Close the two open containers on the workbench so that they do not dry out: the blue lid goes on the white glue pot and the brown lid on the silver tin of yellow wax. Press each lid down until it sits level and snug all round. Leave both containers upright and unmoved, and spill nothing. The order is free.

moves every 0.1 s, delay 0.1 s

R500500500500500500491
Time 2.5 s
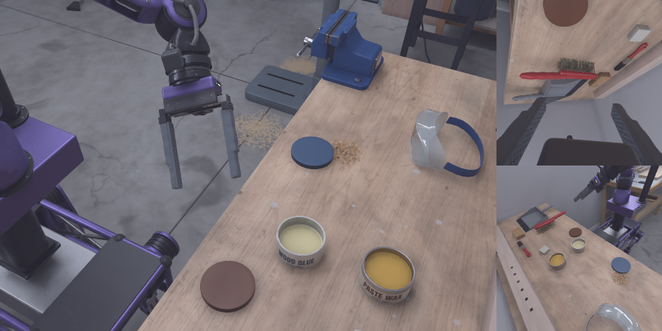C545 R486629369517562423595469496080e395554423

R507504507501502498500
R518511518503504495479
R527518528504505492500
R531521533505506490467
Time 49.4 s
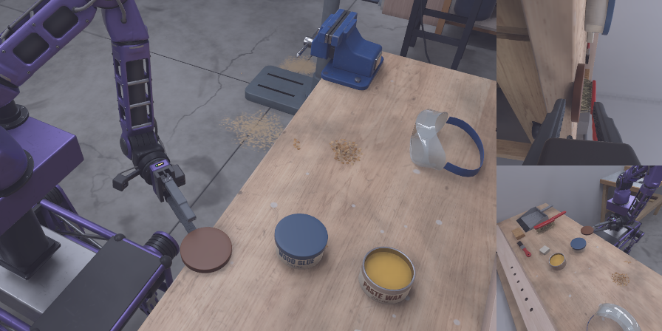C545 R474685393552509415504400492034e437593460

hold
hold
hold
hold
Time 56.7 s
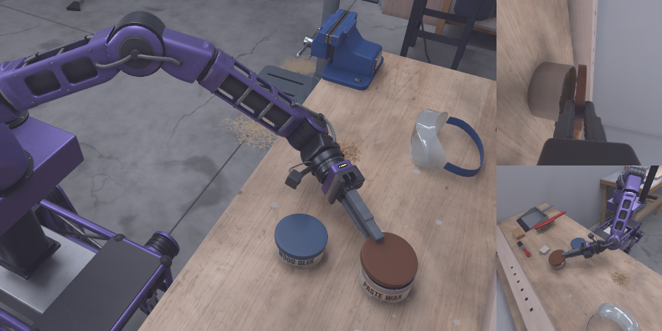C545 R556670371542522412510402480011e454611434

R498501504500500500515
hold
hold
hold
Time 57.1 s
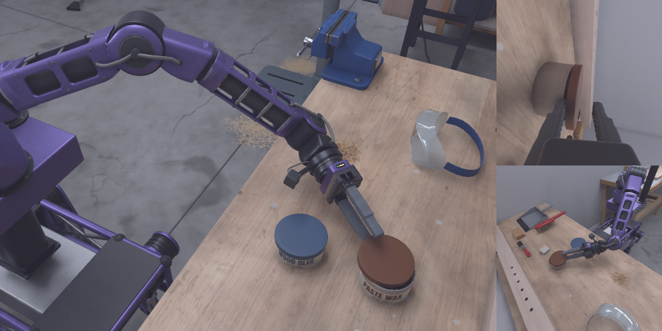C545 R556671372542522412509402480032e454611435

R500500501500500500514
R500504500
R501509500
R500510500
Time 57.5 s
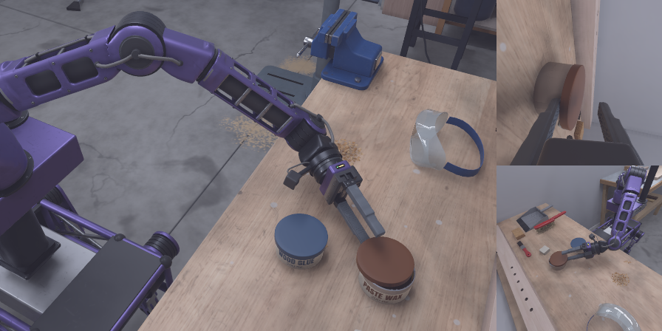C545 R556672373542522412509402480046e454611435

R499509502
R496504509
R493500514
R495498510
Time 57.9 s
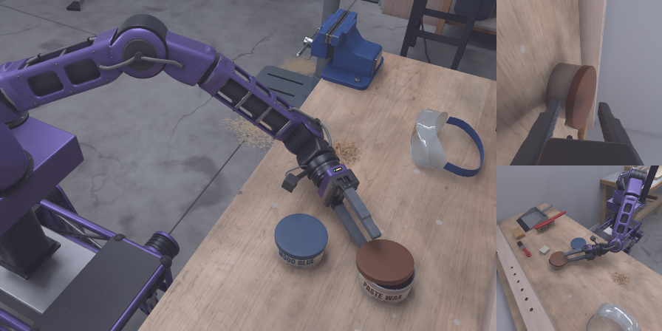C545 R555675375542522412510402480046e454613436

hold
R500501500
hold
hold
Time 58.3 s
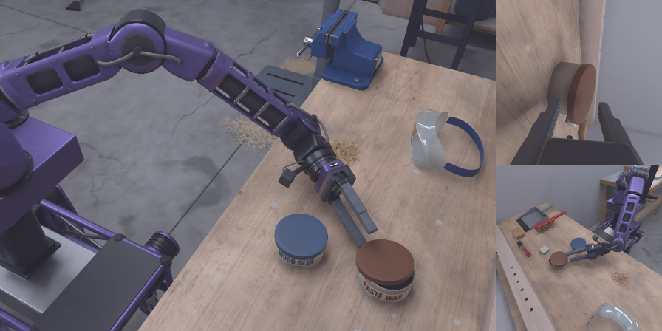C545 R554675377542522412509402480046e454612438

hold
hold
hold
hold
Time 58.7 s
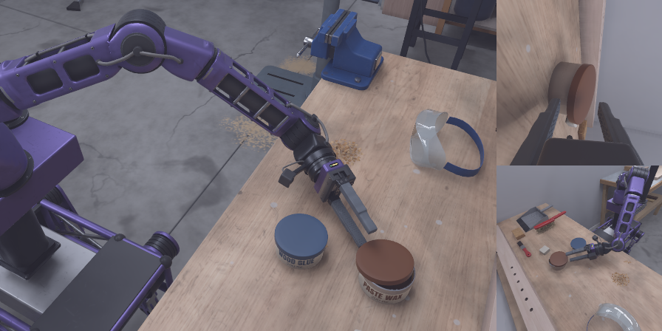C545 R554675377542522412510402480046e454612438

hold
hold
hold
hold
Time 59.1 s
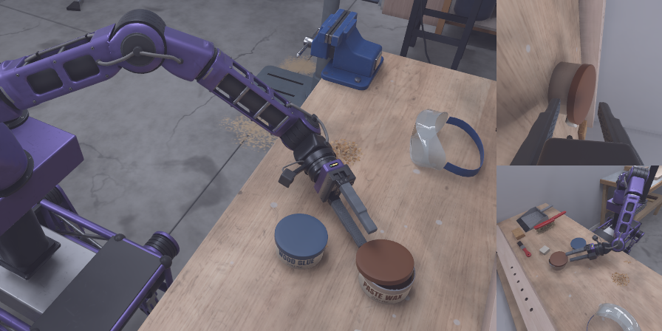C545 R554675377542522412510402480046e454612438

hold
hold
hold
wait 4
R500493500500500500497
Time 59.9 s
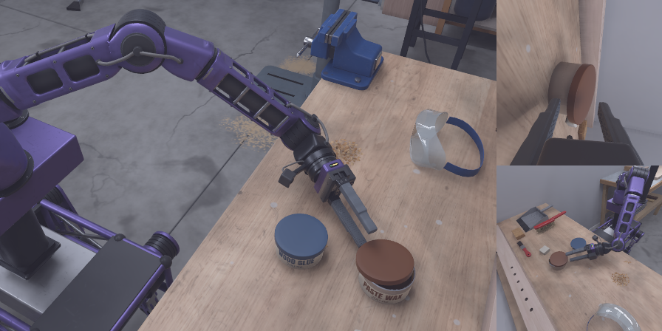C545 R554675377542522412510402480046e454612438

R501487498
R502489496
R503496494
R504500493
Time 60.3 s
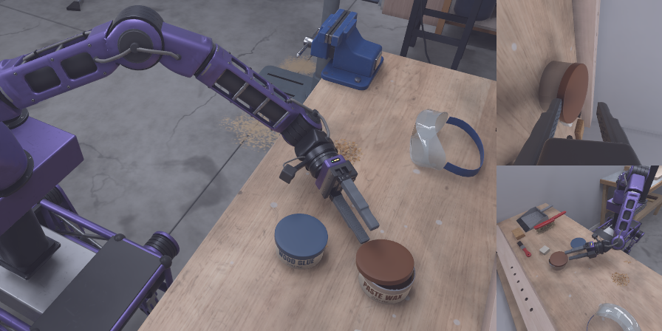C545 R554671376542522412510402480043e453610437

R503500492
R503500493
R502499496
R500498501
